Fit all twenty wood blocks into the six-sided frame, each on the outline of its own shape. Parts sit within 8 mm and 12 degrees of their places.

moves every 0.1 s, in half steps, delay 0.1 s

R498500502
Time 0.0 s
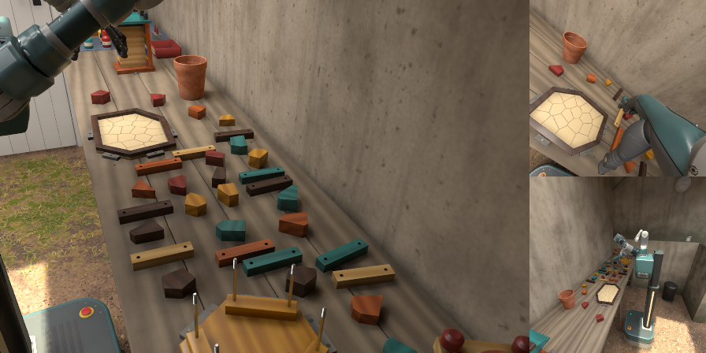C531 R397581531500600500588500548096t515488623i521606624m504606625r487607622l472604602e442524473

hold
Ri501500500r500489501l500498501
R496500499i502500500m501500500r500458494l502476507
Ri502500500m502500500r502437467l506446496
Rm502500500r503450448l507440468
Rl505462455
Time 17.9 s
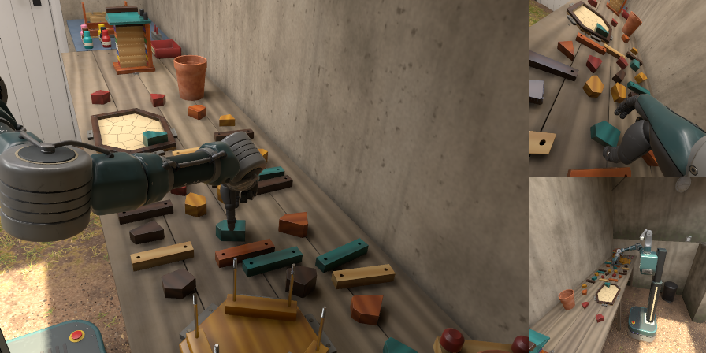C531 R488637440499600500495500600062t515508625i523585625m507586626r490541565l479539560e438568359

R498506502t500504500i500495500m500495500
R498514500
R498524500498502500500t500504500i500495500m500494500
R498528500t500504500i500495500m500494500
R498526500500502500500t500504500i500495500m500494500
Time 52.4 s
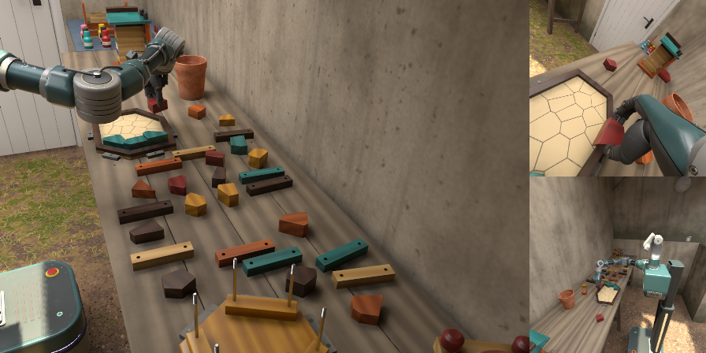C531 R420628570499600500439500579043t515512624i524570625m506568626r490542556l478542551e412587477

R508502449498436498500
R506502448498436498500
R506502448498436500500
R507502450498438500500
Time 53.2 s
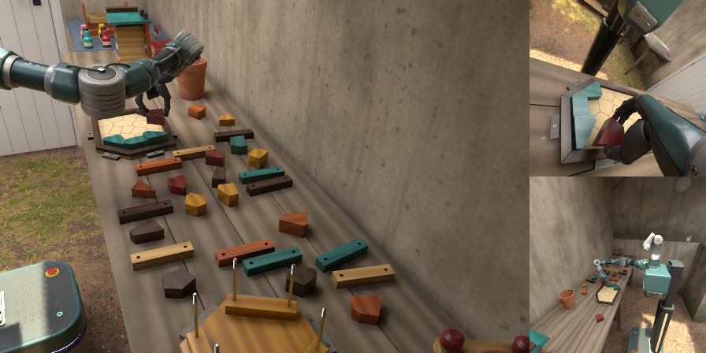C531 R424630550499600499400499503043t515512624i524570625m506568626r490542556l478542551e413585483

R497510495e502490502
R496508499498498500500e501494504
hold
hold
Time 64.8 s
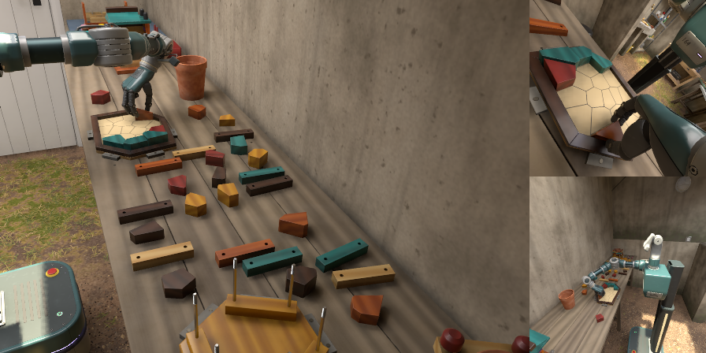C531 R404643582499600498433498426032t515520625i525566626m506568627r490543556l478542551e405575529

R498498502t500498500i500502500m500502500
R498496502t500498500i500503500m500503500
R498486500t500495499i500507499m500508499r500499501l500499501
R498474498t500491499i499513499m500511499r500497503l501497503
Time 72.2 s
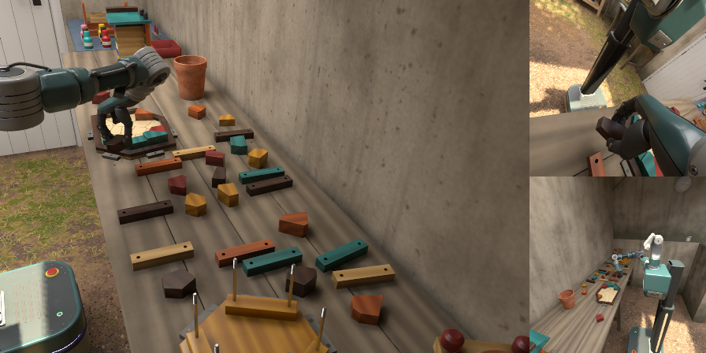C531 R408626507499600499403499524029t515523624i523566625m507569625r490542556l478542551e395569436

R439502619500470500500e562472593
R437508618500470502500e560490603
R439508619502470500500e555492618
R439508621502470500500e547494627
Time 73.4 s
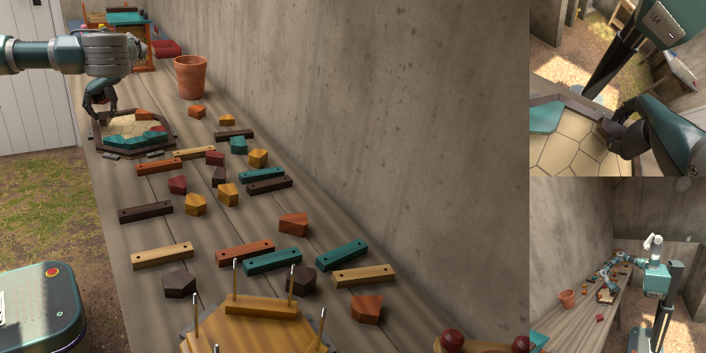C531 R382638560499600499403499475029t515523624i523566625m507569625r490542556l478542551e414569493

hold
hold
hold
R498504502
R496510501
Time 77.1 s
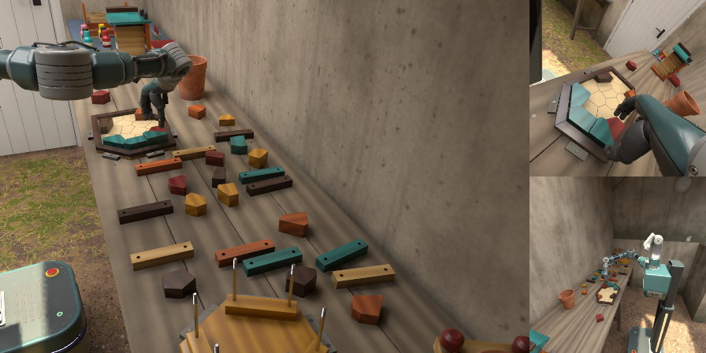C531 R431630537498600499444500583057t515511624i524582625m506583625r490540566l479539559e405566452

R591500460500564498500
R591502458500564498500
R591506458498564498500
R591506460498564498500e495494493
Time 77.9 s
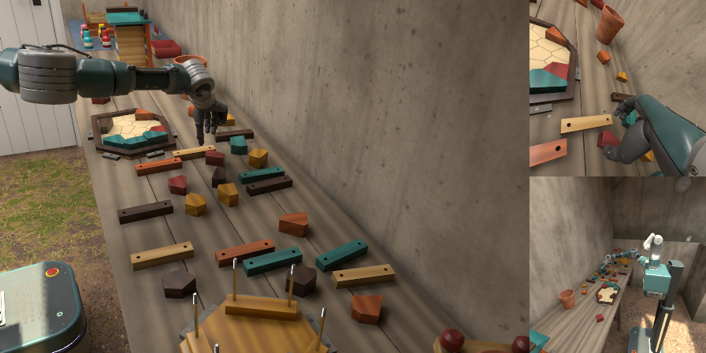C531 R468633521498600499532501595057t515511624i524582625m506583625r490540566l479539559e402566447

R511518496500514498500
R500516500
R496508501
R496502501
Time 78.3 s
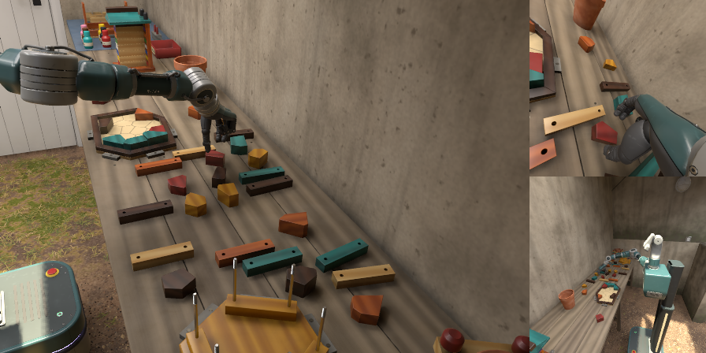C531 R471637519499600499541501591057t515511624i524582625m506583625r490540566l479539559e402567447

hold
hold
R498506502t500505500i500495500m500495500
R498514502500502500500
R496524501t500505500i500495500m500495500
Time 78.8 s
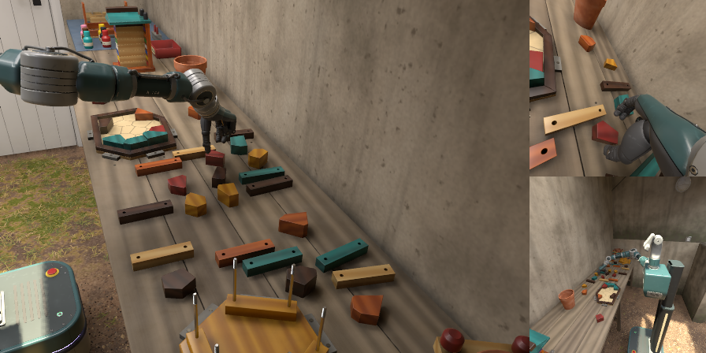C531 R471638519499600499541501591052t515513624i524580625m506580625r490540566l479539559e403567448

R496528501500502500500t500504500i500495500m500495500
R496526501t500504500i500495500m500495500
R498518502t500504500i500495500m500495500
R498510502t499504500i500495500m500495500
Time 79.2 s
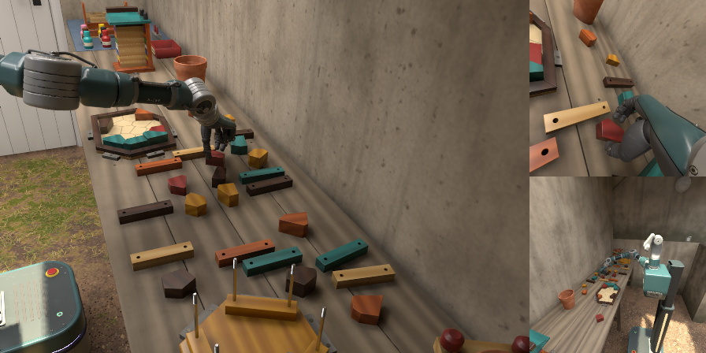C531 R471644520499600499542501591041t516518624i524573625m506574625r490540566l479539559e403570448

Rt499504500i500495500m500495500
Rt500504500i500495500m500495500
Rt500505500i500495500m500495500
Rt501500500i501500500m500495500
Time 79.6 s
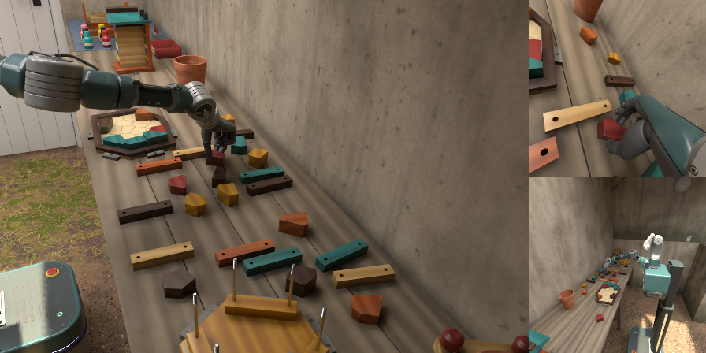C531 R471645520499600499542501591032t515522625i524568625m506568625r490540566l479539559e403570448

Rt500502500i500499500m500499500
Rt500507499i499497499m500498499r500500499l500500499
Rt500513498i499495499m500497498r500500497l500500497
Ri499495499m500496498l501500497
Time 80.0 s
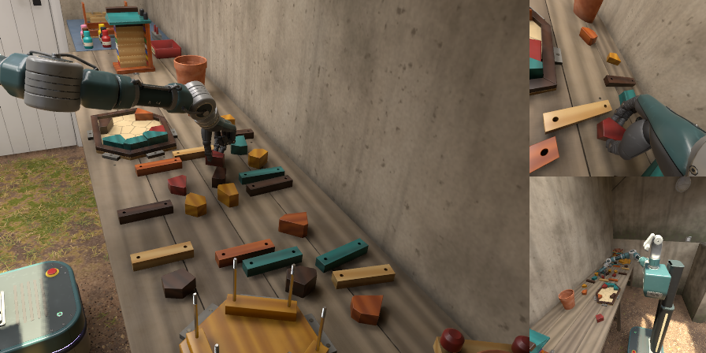C531 R471645520499600499542501591030t515522625i524567625m507567626r490540565l478539559e403570448

Ri499493499m500494498r500500497
Rr500500497l501501498
Rt501511497l500500498
Rr500500497l500500498
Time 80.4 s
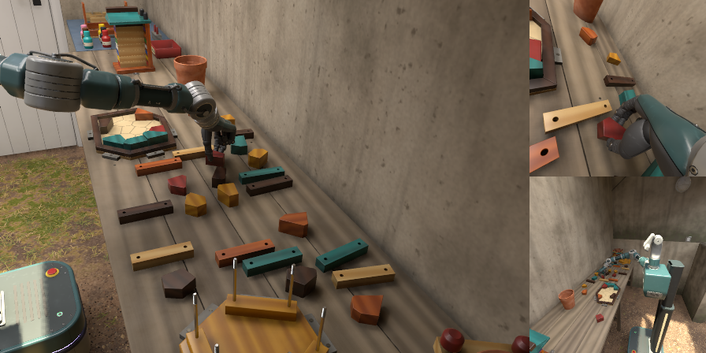C531 R471645520499600499542501591028t515523625i523567626m507566625r491540561l479540555e403570448

R496496501i500494498l500500498
R496484501r500501497l500501498e502492502
R496470501498502500500e498480500
R489452506498506500500
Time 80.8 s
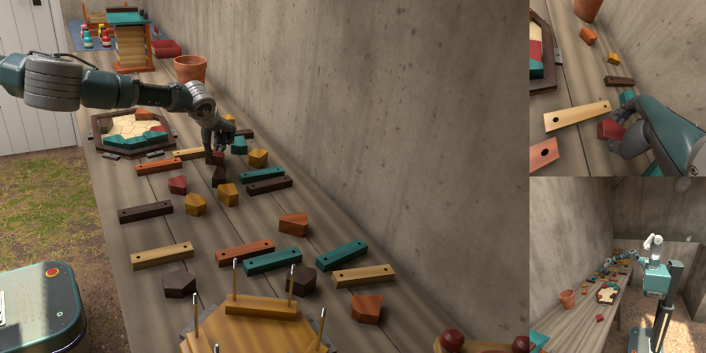C531 R471643520499600499542501591028t515523624i524567625m507566625r491541558l479540553e403568448

R475440514500512500500m499495498r499501499l500501498
R450438527500524500500
R427446539500536500500
R413462551500540500500r500501499e483476481
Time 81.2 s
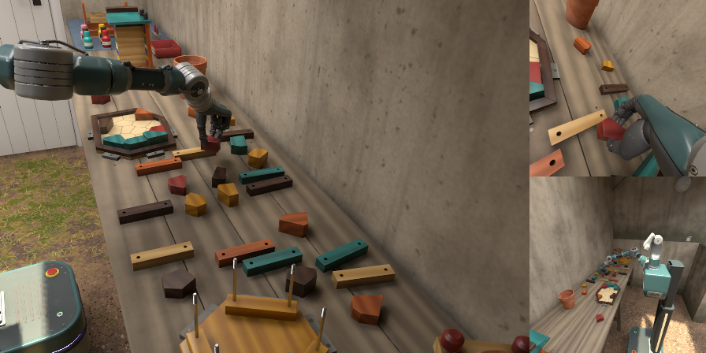C531 R464632523499600499553502585028t515523624i524567625m506566625r490542557l478541551e399560444

R408482554500540500500e492504486
R404494555500542500500e504518501
R395496562502548500500
R385496568502550500500
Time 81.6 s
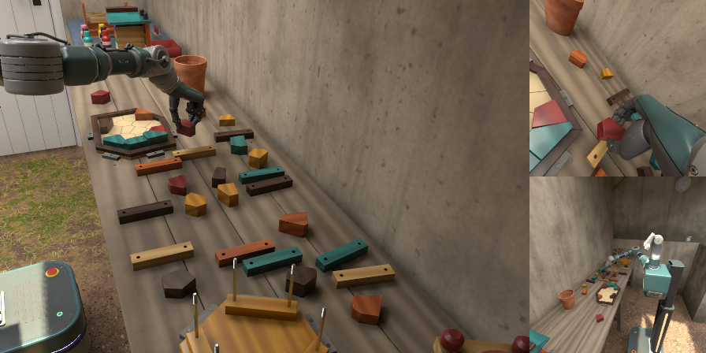C531 R447628533499600499573501568028t515523624i524567625m506566625r490543556l478541551e399560443

R383498572500552500500
R383502572500552500500
R381504571502552500500e547482631
R386510566502550502500e538484645
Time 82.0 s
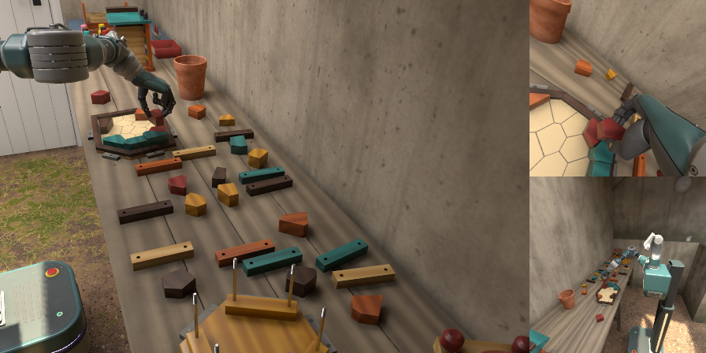C531 R421627549500600500594500533028t515523624i524567625m506566625r490543556l478541551e409557465

R395518560500548502500e526492653
R416528547500542502500e510500640
R443534534500532500500e503508604
R468536518500520500500
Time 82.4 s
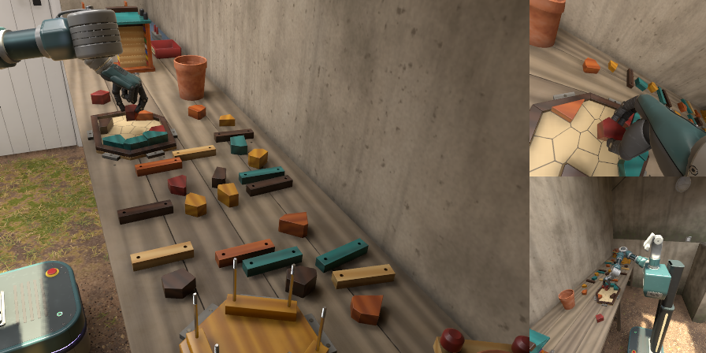C531 R401632561500600500600500502028t515523624i524567625m506566625r490543556l478541551e413557494

R487530506
R496518501500502502500
R498506500
R496502501
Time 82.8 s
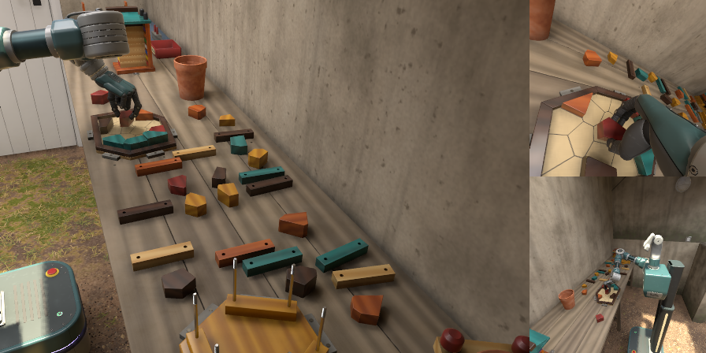C531 R399637562500600500600500495028t515523624i524567625m506566625r490543556l478541551e413559497

hold
hold
R498502500
R498506500500502498500
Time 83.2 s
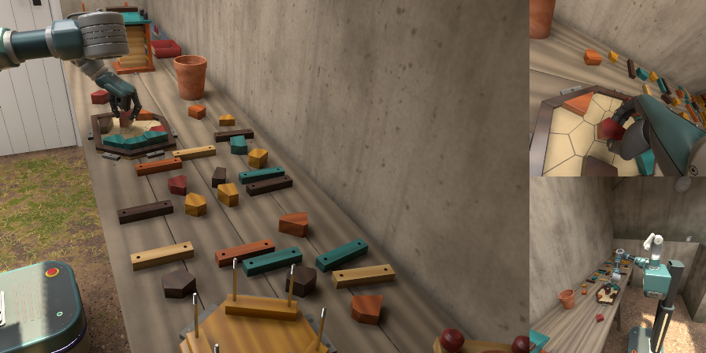C531 R399637562499600500600501496028t515523624i524567625m506566625r490543556l478541551e413560497

R498508500
R498510500
R498510500
R498510500
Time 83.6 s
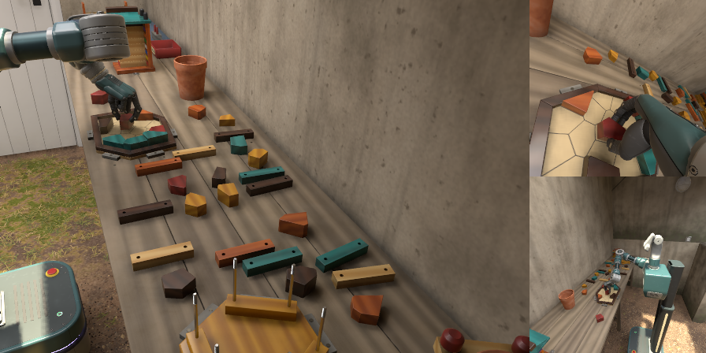C531 R399640562500600500600500495028t515523624i524567625m506566625r490543556l478541551e413561498

R498510502
R498510502
hold
hold
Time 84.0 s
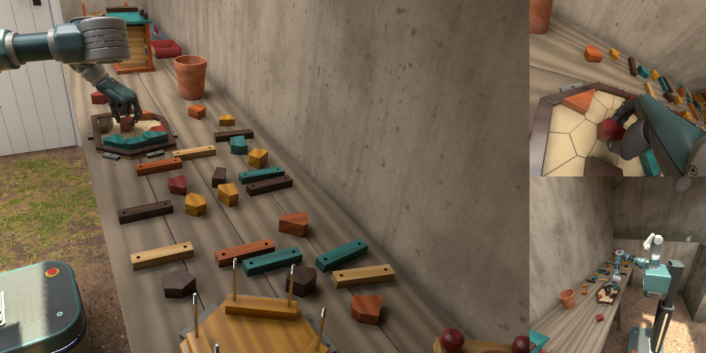C531 R399642562500600500600500495028t515523624i524567625m506566625r490543556l478541551e413563498

hold
Rt501506499i499497499m500498499
R498498502500502500500t500501500i500499500m500499500
Rt500499500i500501500m500501500
Rt500498500i500502500m500502500
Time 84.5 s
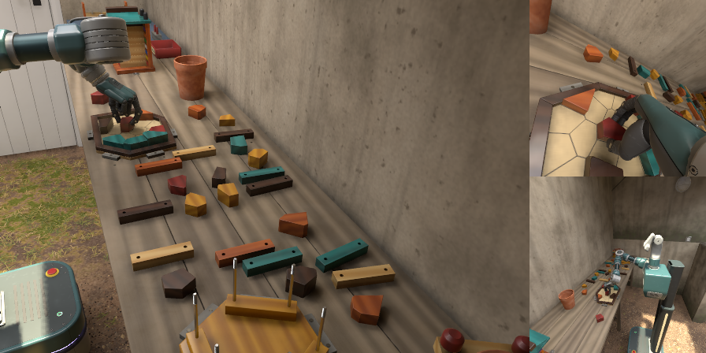C531 R399641562500600500600500494031t514521625i524567626m506567625r490543556l478541551e413563499

R496498499t500498500i500502500m500503500
R496496499t500498500i500503500m500503500
R498486500t500493500i500509500m500510500r500500503l500500502
R500476502500498500500t500488500i500514500m500514500r500499504l500499503
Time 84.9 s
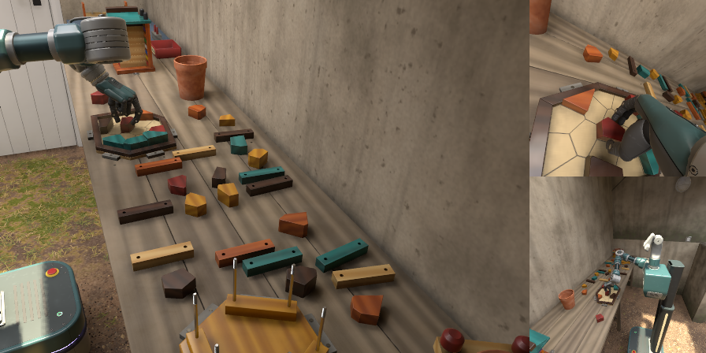C531 R399640562500600500600500494039t514518624i524572626m506572625r490542557l478541551e413562498

R506462503500496500500t501484500i500517500m500517500r500497504l501498506
R519454508500494500500t501489500m500512500r500498505l500499503e495468481
R546462515498492500500t500495500r500499505e497470475
R573476524498488500500t500499500r500500504l500500502e497482473
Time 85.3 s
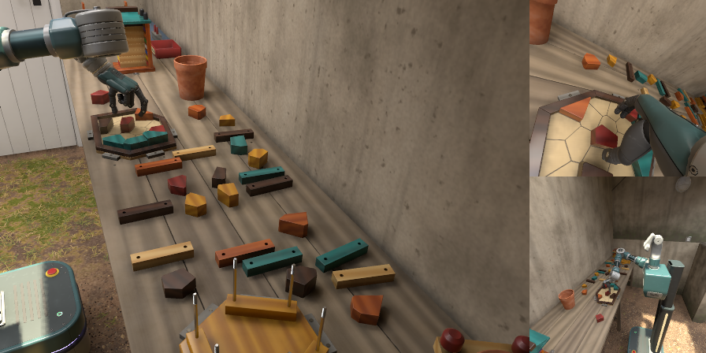C531 R404632564500600500600500498070t515504625i524589626m506589625r490540563l478540556e413556494

R596488530500486500500e499494471
R611490535500484498500r500500502
R617494536500484498500l500500502
R619496539500484500500e502510498
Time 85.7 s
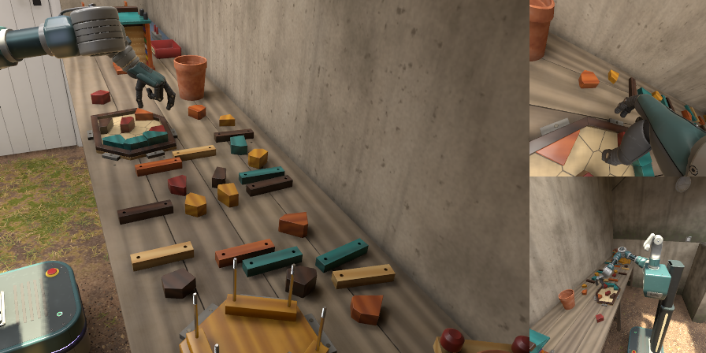C531 R424631570500600499600500508071t515504625i524589626m506589625r490540566l478540558e413556491

R619498539502484500500e502512509
R619500539502482498500l501499501e503518517
R619504539500482498500e502524531
R617504538500484498500e502528545
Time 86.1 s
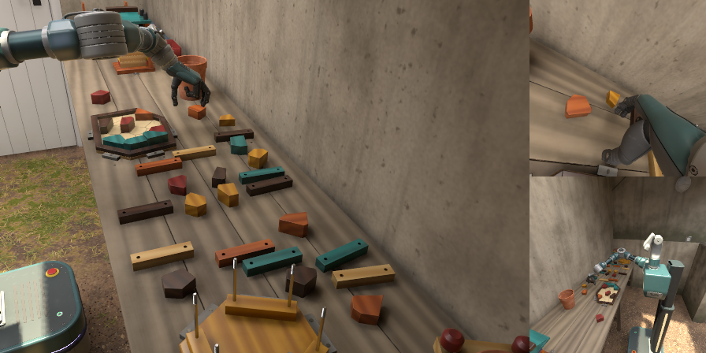C531 R453631578499600499598502521071t515504625i524589626m506589625r490540566l479539560e413560494

R607506536500486498500e499532549
R592510532502486498500e499536551
R565516522502488498500
R538520513500492498500
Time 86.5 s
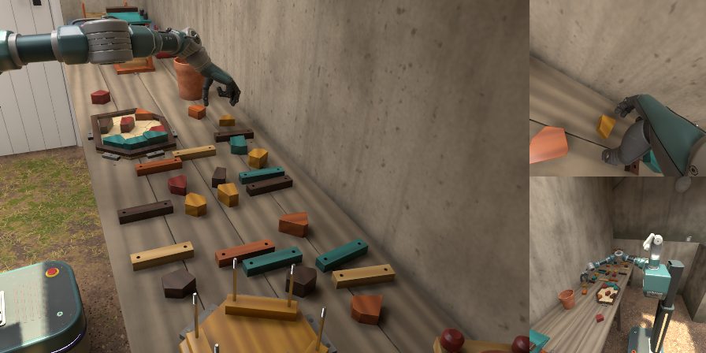C531 R473633584499600499595502531071t515504625i524589626m506589625r490540566l479539560e413566504

R515522507
R501518504
hold
R496502501
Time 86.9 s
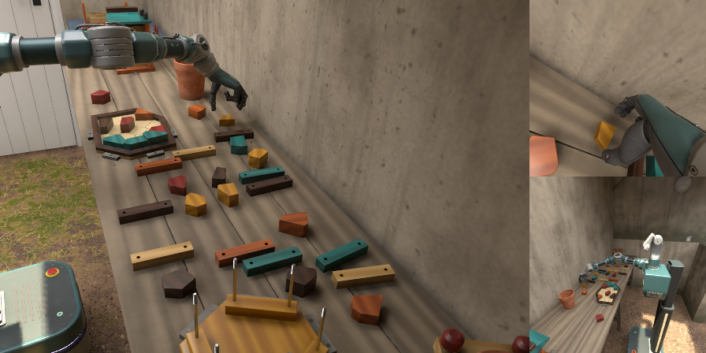C531 R475637585499600499595501532071t515504625i524589626m506589625r490540566l479539560e413569506

hold
hold
R496508499t500504500i500495500m500495500
R496518499
R498530500t500504500m500495500
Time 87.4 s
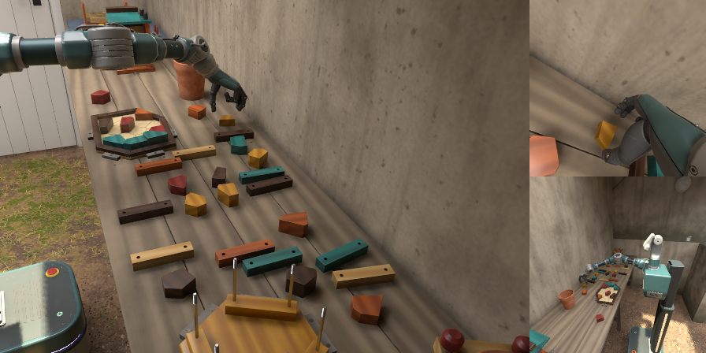C531 R475639585499600499595501532064t515506625i524585626m506586626r490540566l479539560e413570506

R498534502t500504500i500495500m500495500
R498530502t500504500i500495500m500495500
R496522501t500504500i500495500m500495500
R496510499t500504500i500495500m500495500
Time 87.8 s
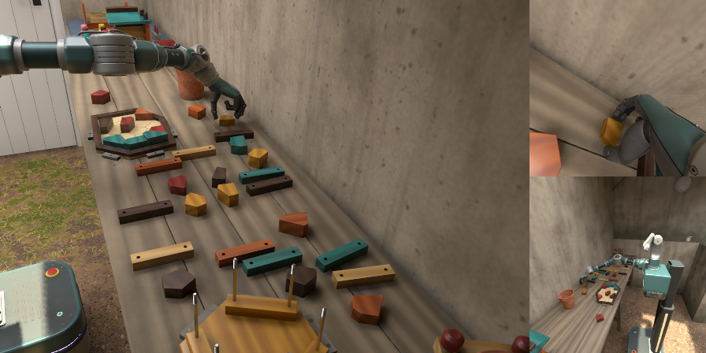C531 R475646585499600499595501532054t515511625i524580626m506580626r490540566l479539560e413574507

Rt500504500i500495500m500495500
Rt500504500i500495500m500495500
R496500501500502500500t500504500i500494500m500495500
Rt500505500i500494500m500494500
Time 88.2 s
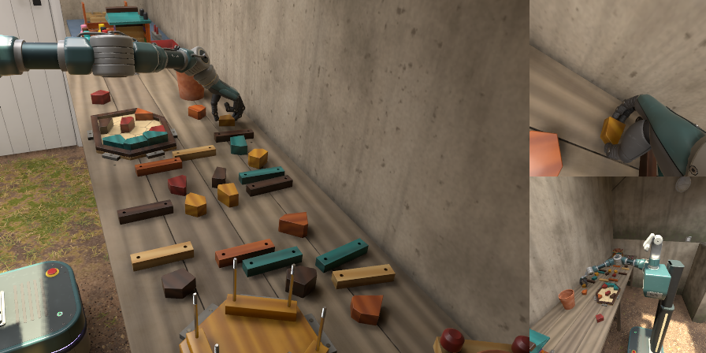C531 R475646585499600499595501532045t515514625i524574626m506575626r490540566l479539560e413574507

Rt500499500i500494500m500499500
R498498500t500502499i499499499m500498499
Rt500508499i499498499m500497498r500501498l500500499
Rt501513498i499498499m500495498r500500497l500500497
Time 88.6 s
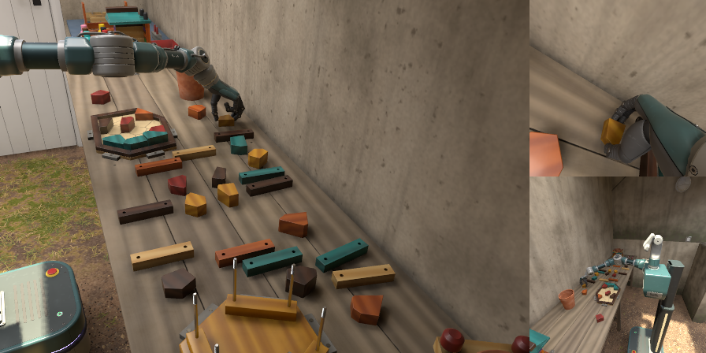C531 R475646585499600499595501531042t515515624i524570625m506573625r490540566l479539560e413574507

Ri500496500r500500497l501500497
Rt500511499m500494499r500500497
Rt500510499i500495499r500500497l501501497
Rr500500497
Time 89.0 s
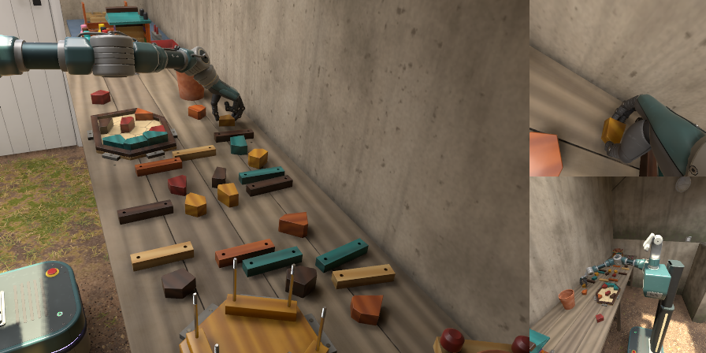C531 R475646585499600499595501531040t515517624i524570626m507573625r490540562l479539556e413574507

R496496501r500500497l500500498
R496486501r500500497l500500498
R496470499500498500500
R492452499500492500500e502474490
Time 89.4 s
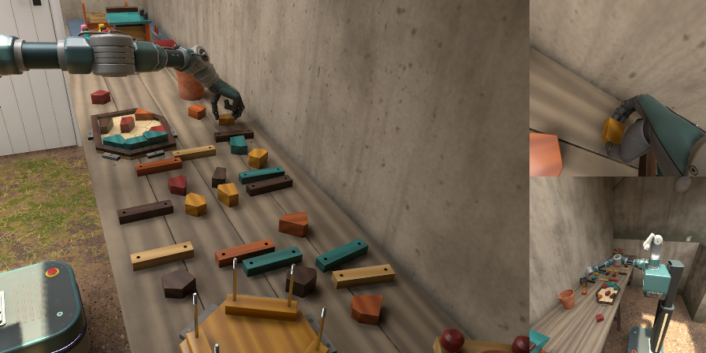C531 R475643585499600499595501532040t515516624i524570625m507573625r491540559l479540553e413573507

R486440499500484500500r499501498l500501498e503468482
R474440499500470498500e505472464
R462450497500454500500e505480452
R452466495500444500500r500502499l500501499e504490446
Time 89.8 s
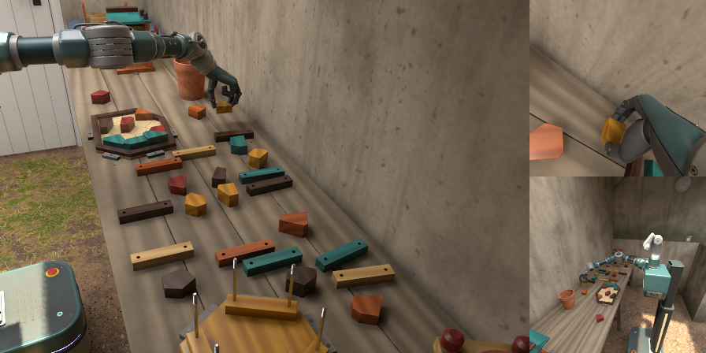C531 R470632585500600499586501551040t515516624i524570625m507573625r490541557l479541551e414566499

R446482496500440500500e503502450
R441492499500438500500e502514456
R439496499500438500500e501518462
R440496497500438502500e501518472
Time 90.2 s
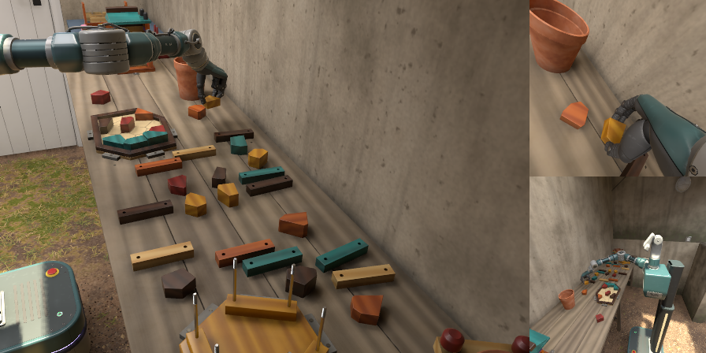C531 R459629584500600499555501583040t515516624i524570625m507573625r490542556l478541551e414567489

R440496495500438502500
R440498497500438500500
R440498497500438500500
R442498497500438500500
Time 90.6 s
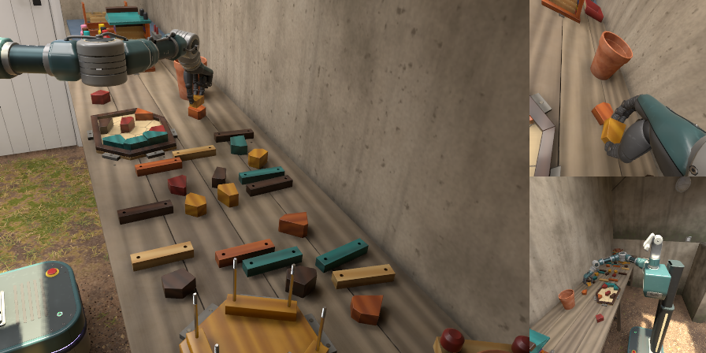C531 R447629583500600499513501599040t515516624i524570625m507573625r490542556l478541551e414572485

R442498497500436500500
R440498497500436500500e501518514
R440498497500438500500e501510516
R440498497500438500500
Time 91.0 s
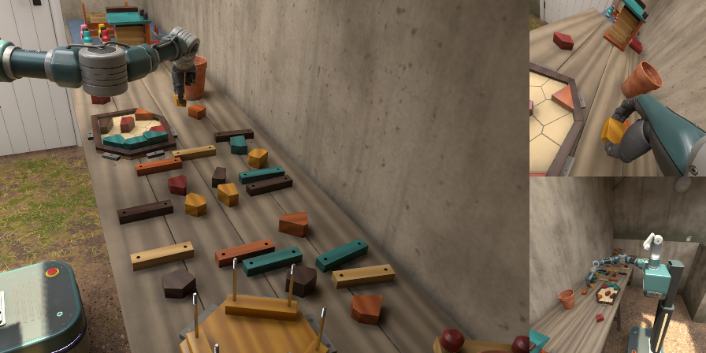C531 R435628583500600500468501595040t515516624i524570625m507573625r490542556l478541551e414575486

R440500497498438500500
R442500497498438500500
R442500497498438500500
R440500497500438502500e499504538
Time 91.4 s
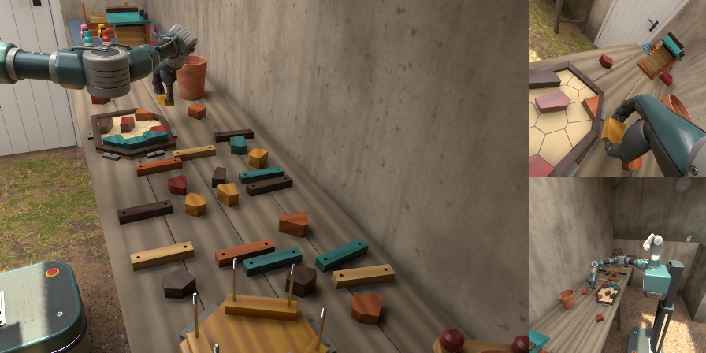C531 R423628582501600499430501571040t515516624i524570625m507573625r490542556l478541551e414578492

R440502497500438502500
R440502497500438500500
R440502497498438500500
R442500497498438500500
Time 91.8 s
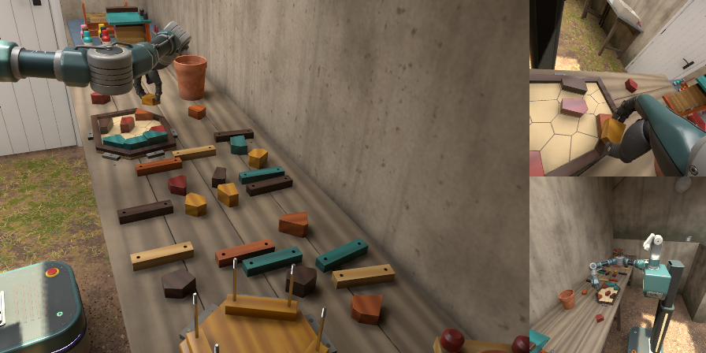C531 R412629581500600500407500538040t515516624i524570625m507573625r490542556l478541551e414579497

R442502497498440500500e493498546
R440504497500440500500e493496539
R440502497500438500500e491496545
R440504497498438500500
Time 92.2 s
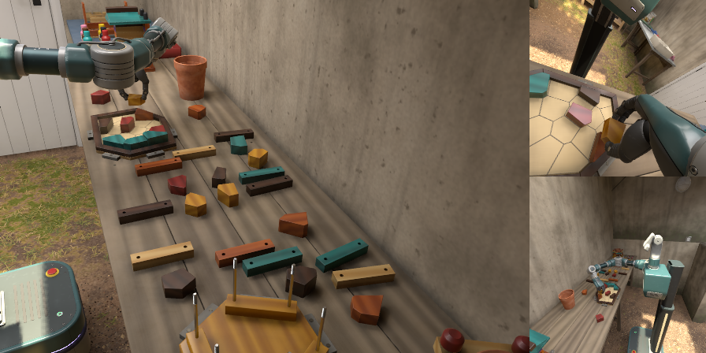C531 R398629580500600500401500488040t515516624i524570625m507573625r490542556l478541551e412579508

R442504497498440500500
R446506496500440500500
R452508497500444500500e488486543
R466514498498458500500e490476531
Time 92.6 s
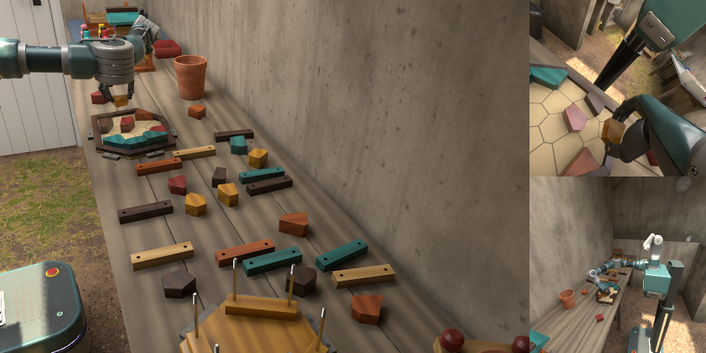C531 R388631579500600500415500447040t515516624i524570625m507573625r490542556l478541551e410578517

R478520500498474500500e492490521
R488522500500486500500e495502513
R494518499e497508506
R498508500
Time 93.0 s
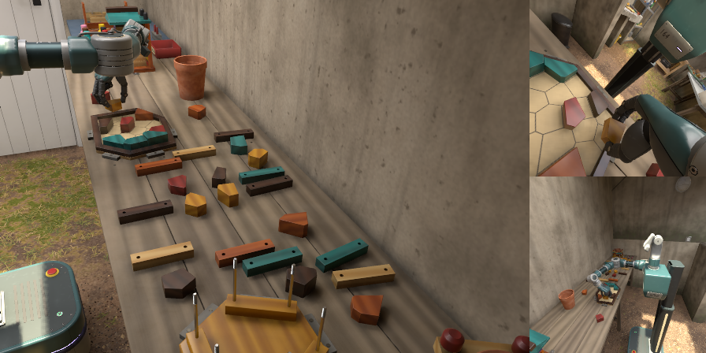C531 R385635579500600499423500436040t515516624i524570625m507573625r490542556l478541551e409577520

hold
hold
hold
R496504501
R496512499
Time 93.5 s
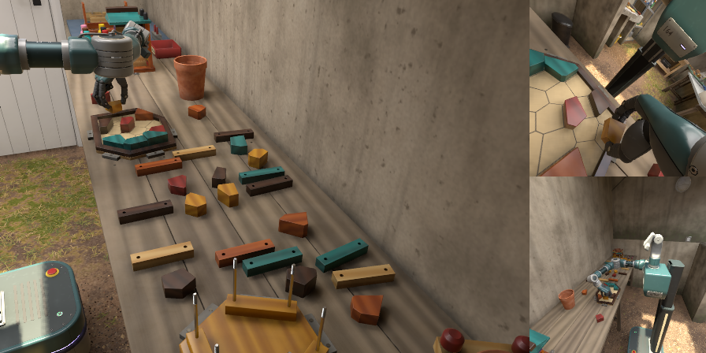C531 R385635579500600499423500436040t515516624i524570625m507573625r490542556l478541551e409578520

R496516499
R498518500
R498516502
R496516501
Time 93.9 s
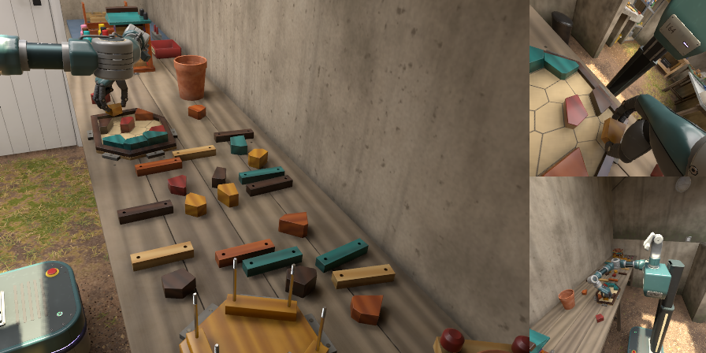C531 R385639579500600499423500436040t515516624i524570625m507573625r490542556l478541551e409580520

R496514501
R498514500
R498512500
R498510502
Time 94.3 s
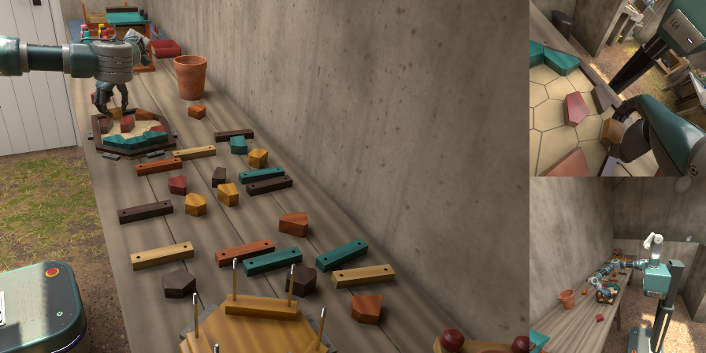C531 R385642579500600499423500436040t515516624i524570625m507573625r490542556l478541551e408582520

hold
hold
hold
R496500499500502500500t500505499i500498499m500497499
Rt499500500i500499500m500499500
